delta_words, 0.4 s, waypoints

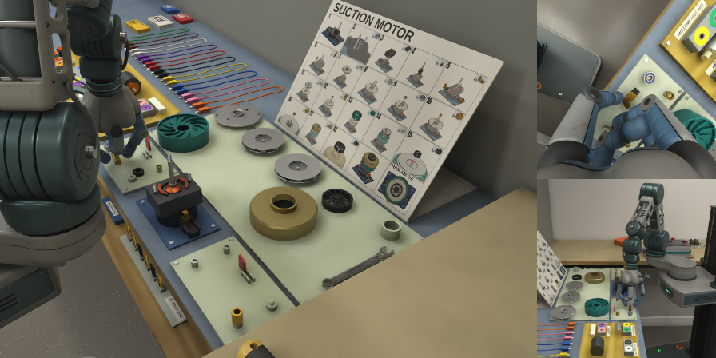R -297 513 805, -10 97 20, 89 0 46, 21, tips 0 -20 158, -15 0 128, 0 20 158, 23 0 97. Base. Camera 1349, 1 58 81, 100 -1 0

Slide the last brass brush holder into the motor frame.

R right 0 tipaway 0 close 21t500511500i497500497m500489499r501500501 B500500500
